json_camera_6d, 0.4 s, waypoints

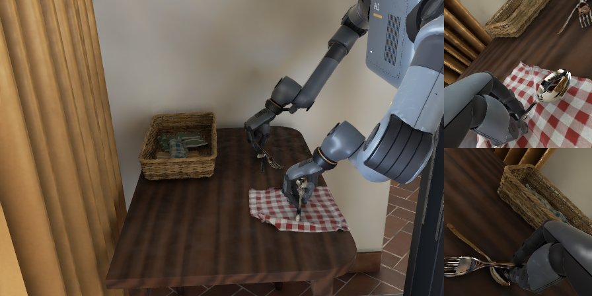R 121 -1 1530, 3 92 40, -99 9 -13, 0, tips 15 40 123, 24 49 124, 6 45 63, -14 43 56. L 213 137 1212, 4 92 40, 93 10 -34, 2, tips 17 -38 124, 24 -56 125, 6 -57 124, -13 -51 122. Base. Camera 648, -4 -92 -40
{"right": {"position": [0.121, -0.001, 1.530], "rotation": [0.153, 0.388, -0.909, -0.988, 0.093, -0.127], "gripper": 0.000, "thumb": [0.015, 0.040, 0.123], "index": [0.024, 0.049, 0.124], "middle": [0.006, 0.045, 0.063], "ring": [-0.014, 0.043, 0.056]}, "left": {"position": [0.213, 0.137, 1.212], "rotation": [0.353, -0.389, 0.851, 0.934, 0.103, -0.341], "gripper": 0.002, "thumb": [0.017, -0.038, 0.124], "index": [0.024, -0.056, 0.125], "middle": [0.006, -0.057, 0.124], "ring": [-0.013, -0.051, 0.122]}, "base": [0.000, 0.000, 0.000]}

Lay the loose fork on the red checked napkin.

{"right": {"position": [0.137, -0.004, 1.537], "rotation": [0.014, 0.396, -0.918, -0.999, 0.039, 0.001], "gripper": 0.000, "thumb": [0.018, 0.051, 0.119], "index": [0.023, 0.040, 0.120], "middle": [0.006, 0.044, 0.064], "ring": [-0.013, 0.042, 0.057]}, "left": {"position": [0.216, 0.138, 1.210], "rotation": [0.315, -0.393, 0.864, 0.948, 0.087, -0.306], "gripper": 0.000, "thumb": [0.018, -0.051, 0.119], "index": [0.023, -0.047, 0.122], "middle": [0.006, -0.054, 0.123], "ring": [-0.013, -0.049, 0.121]}, "base": [0.000, 0.000, 0.000]}
